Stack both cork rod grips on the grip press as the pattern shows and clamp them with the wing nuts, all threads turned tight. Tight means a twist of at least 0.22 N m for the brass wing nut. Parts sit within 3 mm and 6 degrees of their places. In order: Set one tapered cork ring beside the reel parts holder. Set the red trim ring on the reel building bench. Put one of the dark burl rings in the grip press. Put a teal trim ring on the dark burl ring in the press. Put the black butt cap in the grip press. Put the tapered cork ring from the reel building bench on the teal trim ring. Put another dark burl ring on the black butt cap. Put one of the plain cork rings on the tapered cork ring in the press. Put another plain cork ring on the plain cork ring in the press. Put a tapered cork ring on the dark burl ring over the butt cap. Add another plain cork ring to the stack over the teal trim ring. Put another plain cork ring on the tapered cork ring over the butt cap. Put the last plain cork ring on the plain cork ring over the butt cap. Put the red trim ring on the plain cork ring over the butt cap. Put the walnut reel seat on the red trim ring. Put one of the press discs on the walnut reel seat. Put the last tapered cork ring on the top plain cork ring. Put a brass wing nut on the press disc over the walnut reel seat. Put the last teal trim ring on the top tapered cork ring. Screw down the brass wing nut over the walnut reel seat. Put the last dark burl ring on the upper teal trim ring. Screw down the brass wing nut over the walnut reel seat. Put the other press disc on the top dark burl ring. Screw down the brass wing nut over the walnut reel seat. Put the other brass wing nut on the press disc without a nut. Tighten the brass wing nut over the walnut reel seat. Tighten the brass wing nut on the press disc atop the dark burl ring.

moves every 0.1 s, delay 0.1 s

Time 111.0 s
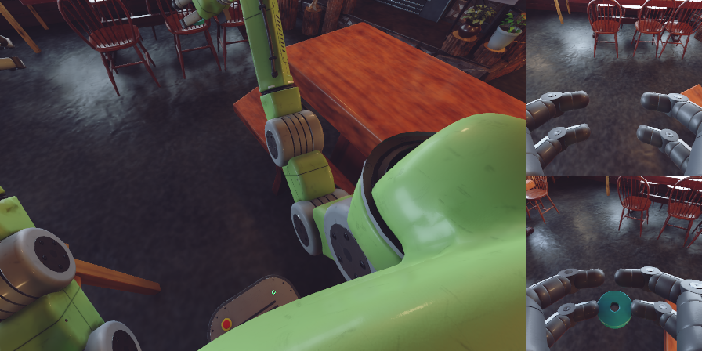C558 R455562412435550557566500575008t518484628i518508627m482524630r482477630e516583323 L363562357469551581593500536046t518531631i518469631m482469631r482531631e419578258

B508500500
B507500500
B506500500
B505500500
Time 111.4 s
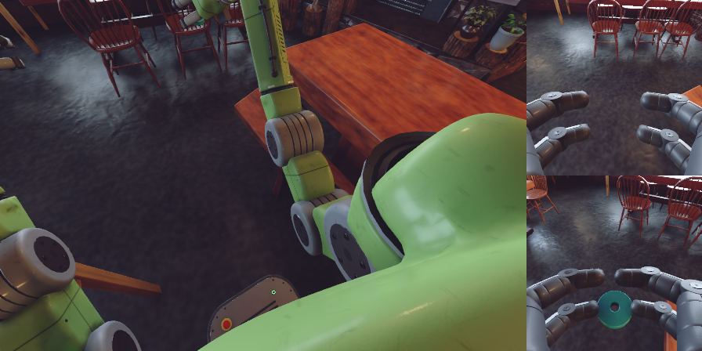C558 R455562412435550557566500575008t518484628i518508627m482524630r482477630e516583323 L363562357469551581593500536046t518531631i518469631m482469631r482531631e419578258

B505500500
B505500500
B504500500
B503500501
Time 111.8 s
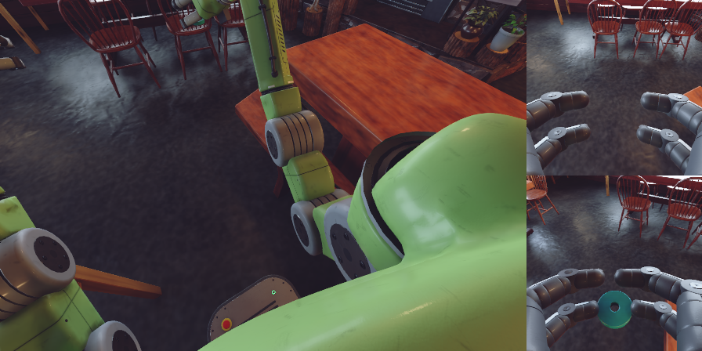C558 R455562412435550557566500575008t518484628i518508627m482524630r482477630e516583323 L363562357469550581593500536046t518531631i518469631m482469631r482531631e419578259

B502500500
B502500500
hold
B501500500
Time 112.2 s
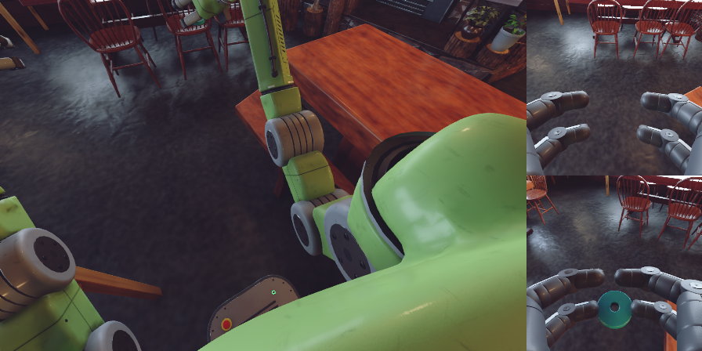C558 R455562412435550557566500575008t518484628i518508627m482524630r482477630e517582323 L363562357469551581593500536046t518531631i518469631m482469631r482531631e420578258

B505500500
B515500500
B526500501
B535500501
